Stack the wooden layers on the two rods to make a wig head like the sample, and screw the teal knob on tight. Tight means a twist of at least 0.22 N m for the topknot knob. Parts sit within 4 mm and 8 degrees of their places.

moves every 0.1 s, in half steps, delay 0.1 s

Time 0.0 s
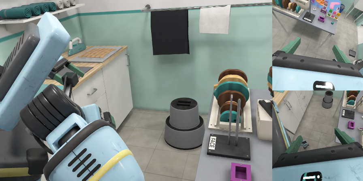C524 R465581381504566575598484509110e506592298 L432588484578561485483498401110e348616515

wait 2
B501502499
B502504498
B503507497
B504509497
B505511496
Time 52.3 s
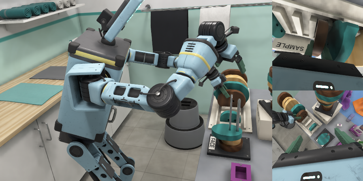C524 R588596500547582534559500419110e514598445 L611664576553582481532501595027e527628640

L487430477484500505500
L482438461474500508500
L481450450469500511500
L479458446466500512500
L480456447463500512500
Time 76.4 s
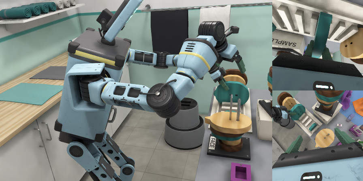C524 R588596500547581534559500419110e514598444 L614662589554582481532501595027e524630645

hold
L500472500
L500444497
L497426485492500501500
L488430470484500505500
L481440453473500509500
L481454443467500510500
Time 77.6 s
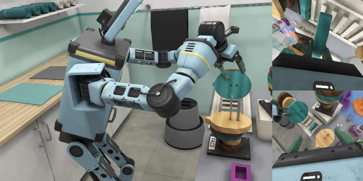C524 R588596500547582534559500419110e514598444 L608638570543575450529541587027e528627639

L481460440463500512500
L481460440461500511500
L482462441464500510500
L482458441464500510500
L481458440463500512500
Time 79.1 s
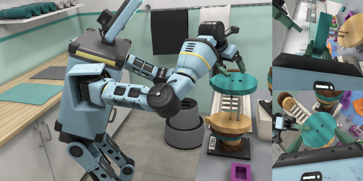C524 R588596500547582534559500419110e514598445 L590615514528509404502599510027e522646609

L487510465488500503500
L496512489
L499510502
L499504502
hold
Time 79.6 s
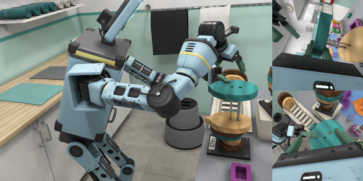C524 R588596500547582534559500419110e514598445 L587618505528500404499600500027e518650602

L500500500
hold
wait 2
L500502497
L501504496
L500508497
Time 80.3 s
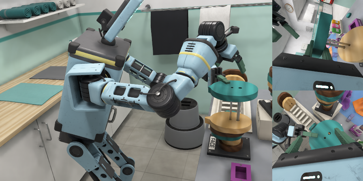C524 R588596500547581534559500419110e514598445 L587619504528500404499600500027e518650602

L500508500
L500510500
L500508500502500501500
L500508497504500501500
L500506497507500500500
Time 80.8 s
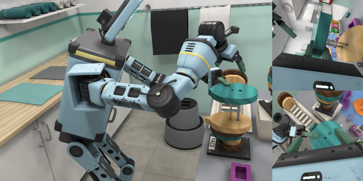C524 R588596500547581534559500419110e514598445 L588622504528502404499600501027e517650602

L500508497
L500510500
L500512500
L500510500
L500510500
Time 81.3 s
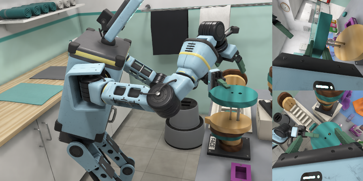C524 R588596500547581534559500419110e514598445 L587624504528505404499600504027e517650602

L500510500496500499500
L500510500
L500506500496498499500
hold
hold
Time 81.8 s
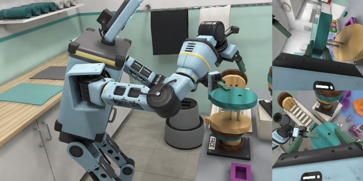C524 R588596500547581534559500419110e514598444 L587627504529502404499600502027e516652602

L499516502496500499500
L499538502496500499510
L497560500497500500509
L498566499
L500568500
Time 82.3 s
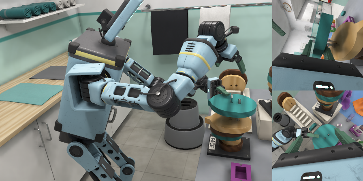C524 R588596500547581534559500419110e514598445 L587636504529501404499600500036e513656601

L499552502
L496528515
L491512528
L490504535500500500503
L489506534
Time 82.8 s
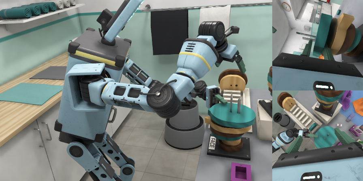C524 R588596500547581534559500419110e514598444 L586646508529500404499600500036e508661602

L492504527
L494502518
L495498516
L493498522
L493498525
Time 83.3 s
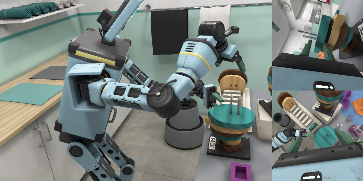C524 R588596500547581534559500419110e514598444 L584647514529500404499600500039e506663608

L494500521
hold
L499500502
hold
hold
L500502536505500496500
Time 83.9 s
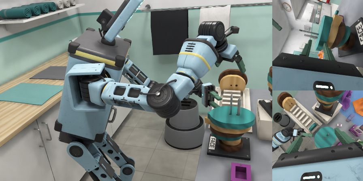C524 R588596500547581534559500419110e514598444 L583646518529500404499600500039e505665611

L502504572514500495500
L515506592523500493500
L527508596531502489500e526470581
L534508600537502488500
L534510600537500488500
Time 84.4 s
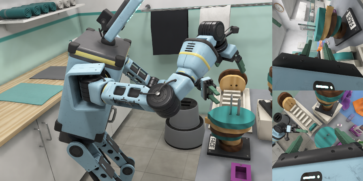C524 R588596500547581534559500419110e514598445 L586647536529514405505599516039e507662626

L534508600536500490500
L533508601536500490503
L535508602537500488500
L536510601537500488500
L536506601535500487500
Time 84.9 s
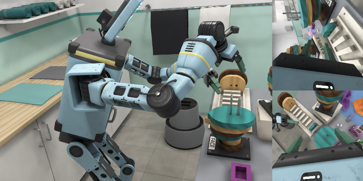C524 R588596500547581534559500419110e514598444 L594649560532538413515588544042e513651643

L535506602537500488500
L533506604537500488500
L535506602536500490500
L535508602536500490500
L536504604537500488500
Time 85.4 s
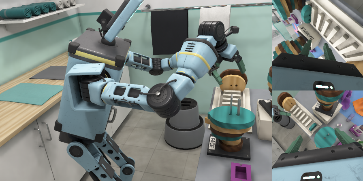C524 R588596500547581534559500419110e514598445 L605651590538563432525564573042e515640653

L535504605537500488500
L535504605537500488500
L535504605537500488500e503462522
L535504605537500488500
L535502605535500487500
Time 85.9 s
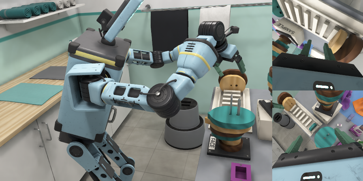C524 R588596500547581534559500419110e514598445 L614652618546577456531533589042e517631659

L533502601534500488500
L528500585530498490500
L522500563523498493500
L513500535514500495500
L506500515
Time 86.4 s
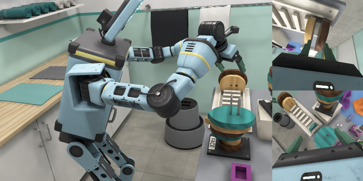C524 R588596500547581534559500419110e514598445 L622653642553582479532504595042e518624662

L502500504
hold
L500500500
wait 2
L510514497
L520528493
L526536490
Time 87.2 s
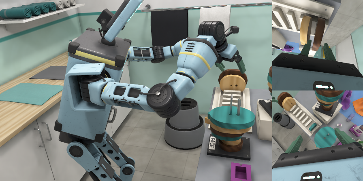C524 R588596500547581534559500419110e514598445 L624654644554582480532502595042e519624661

L527538491501500498500
L525536491
L520530493
L511516496
L504506498
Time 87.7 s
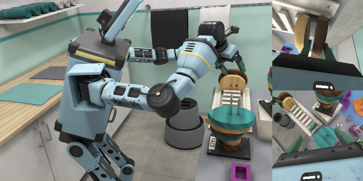C524 R588596500547582534559500419110e514598445 L630664642554582480532501595042e523624652

hold
L500500500500500500460
L500500500500500500460
L500500500500500500465
hold
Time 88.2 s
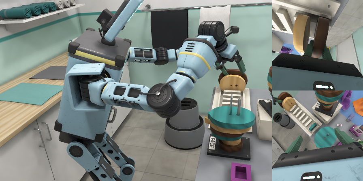C524 R588596500547581534559500419110e514598445 L631664642554582481532501595027e524624651

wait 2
L500474500
L500446500
L497416500
L490408503
L486398505
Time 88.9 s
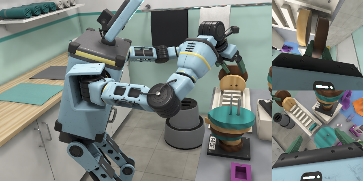C524 R588596500547581534559500419110e514598445 L630655642554582481532501595027e524621653

L484396501497500500500e499456517
L480400480492500501500e500458513
L474416452484500505500e502472504
L470446421475500509500e504496495
L470474401470500510500e505514491
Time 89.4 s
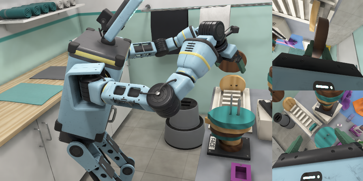C524 R588596500547581534559500419110e514598445 L625629637552582475532508594027e524611656

L469488390467500510500e503524487
L469490390464500510500e502528484
L469492390464500510500e505530481
L468492387464500510500
L469488390466500512500
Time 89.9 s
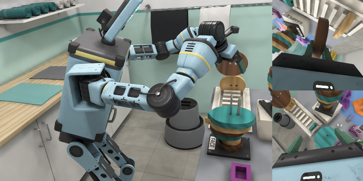C524 R588596500547582534559500419110e514598445 L617624609544576452530538587027e525617652

L469490390466502512500
L469490390464502510500
L469488390464500510500
L469488393466500512500
L467488392466500512500
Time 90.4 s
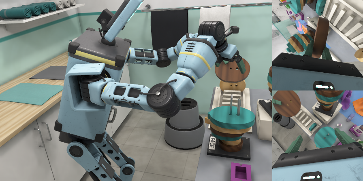C524 R588596500547582534559500419110e514598445 L608622580537561430524567571027e526626644

L469486393464500510500e498538460
L469486393464500510500e496536456
L468488394464500510500
L468484394464500510500
L469486393466500512500
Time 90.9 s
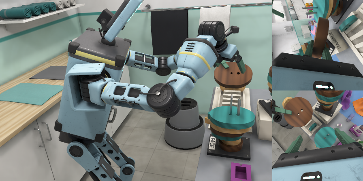C524 R588596500547581534559500419110e514598445 L600618551531540414515588546027e526636632

L469486393466500512500
L468488394464500510500
L468488397465500509500
L468492397470500510500
L467498402473500509500
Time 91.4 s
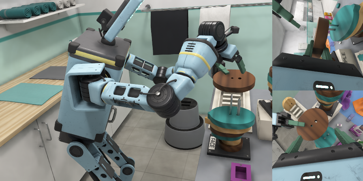C524 R588596500547582534559500419110e514598445 L592616523529514405505599516027e522646613

L472506418480500507500
L478508437485500503500
L488508466
L496512489
L499508502
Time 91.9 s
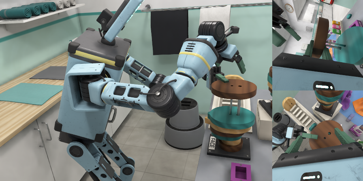C524 R588596500547582534559500419110e514598445 L586617504528500404499600500027e516651599

L499504502
hold
L500500500497500500500
hold
hold
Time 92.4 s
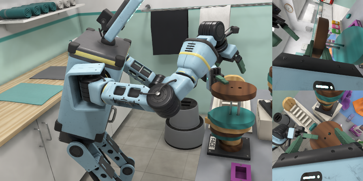C524 R588596500547581534559500419110e514598445 L586619503529500404499600500027e516651599

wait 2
L500500500
L501502498
L501506498498498499500
L500508500
L500510500500500500500
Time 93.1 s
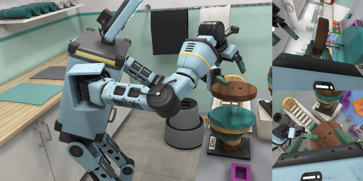C524 R588596500547581534559500419110e514598445 L586619503529500404499600499027e515652599

L500510500503500500500
L500510500504500501500
L501508498506500502500
L501508498506500502500
L498510499
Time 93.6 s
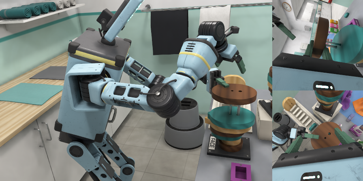C524 R588596500547581534559500419110e514598445 L586622503529503404498600503027e515652600

L500512500
L500510500
L500510500
L500510500496500499500
L499510502494500498500
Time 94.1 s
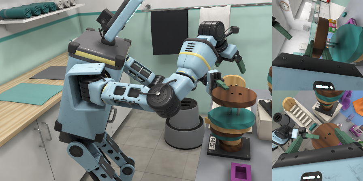C524 R588596500547581534559500419110e514598445 L586625503529505404498600505027e515652600

L499506502
hold
hold
L500512500496500499500
L500528500496500499510
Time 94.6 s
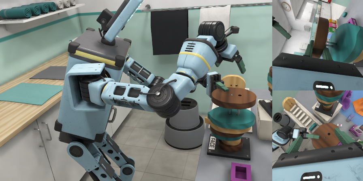C524 R588596500547581534559500419110e514598445 L586627503529502404499600502027e513654600

L500540500496500499509
L500538500
L500540500
L499530502
L495520514
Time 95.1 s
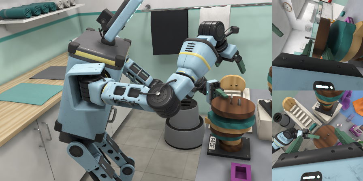C524 R588596500547581534559500419110e514598445 L586636503529500404499600500036e510658599

L491506528
L490504535500500500503e494516534
L489506534
L490504525
L494500518
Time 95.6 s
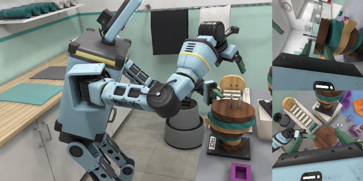C524 R588596500547582534559500419110e514598445 L584640511530500404499600500039e508662605

L495500519
L493500522
L493498522
L494498518
L497502510
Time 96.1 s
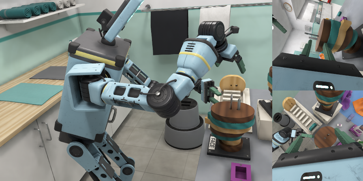C524 R588596500547581534559500419110e514598445 L582639516530500404499600500039e506664609

hold
hold
hold
L502502534507500498500
L503506568514500495500
L514512589525500491500
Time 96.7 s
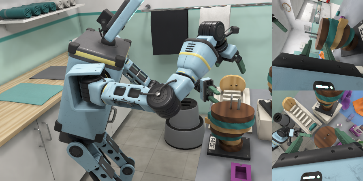C524 R588596500547581534559500419110e514598445 L582640521530503405500600503039e506664612

L526516588531502489500
L533514588534502488500
L534516590537500488500
L534516590537500488500
L534516590537500488503
